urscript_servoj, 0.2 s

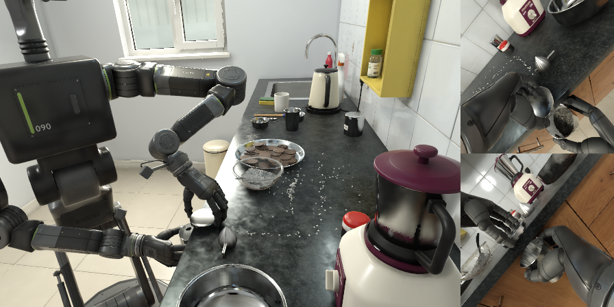R joints 11 1 -57 75 -137 -8 -126, 363 220 854, 3 100 -9, 100 -3 0, 68, tips 15 6 124, 21 88 126, 4 89 125, -12 89 121, -28 89 109. L joints 81 55 -109 128 -148 87 -66, 394 245 924, 2 1 -100, -87 -49 -2, 72, tips 14 -2 124, 22 -89 125, 4 -89 125, -13 -82 121, -28 -84 109. Torso joints 369. Camera 980 -40 1410, -76 50 -42, 57 82 -6
servoj([0.1859, 0.0173, -0.9998, 1.3048, -2.3930, -0.1328, -2.1992]) # right
rq_move(74) # right
set_thumb([0.015, 0.006, 0.124]) # right
set_index([0.021, 0.088, 0.126]) # right
set_middle([0.004, 0.089, 0.125]) # right
set_ring([-0.012, 0.089, 0.121]) # right
set_little([-0.028, 0.089, 0.109]) # right
servoj([1.4174, 0.9570, -1.9019, 2.2416, -2.5772, 1.5170, -1.1531]) # left
rq_move(65) # left
set_thumb([0.014, -0.002, 0.124]) # left
set_index([0.022, -0.089, 0.125]) # left
set_middle([0.004, -0.089, 0.125]) # left
set_ring([-0.013, -0.082, 0.121]) # left
set_little([-0.028, -0.084, 0.109]) # left
set_torso([0.369])

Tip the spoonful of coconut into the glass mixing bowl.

servoj([0.1855, 0.0173, -0.9990, 1.3057, -2.3931, -0.1318, -2.1997]) # right
rq_move(113) # right
set_thumb([0.016, 0.028, 0.123]) # right
set_index([0.021, 0.077, 0.126]) # right
set_middle([0.004, 0.083, 0.124]) # right
set_ring([-0.012, 0.086, 0.122]) # right
set_little([-0.028, 0.090, 0.109]) # right
servoj([1.4142, 0.9562, -1.9037, 2.2406, -2.5785, 1.5145, -1.1508]) # left
rq_move(104) # left
set_thumb([0.016, -0.034, 0.122]) # left
set_index([0.021, -0.071, 0.124]) # left
set_middle([0.004, -0.080, 0.125]) # left
set_ring([-0.013, -0.079, 0.121]) # left
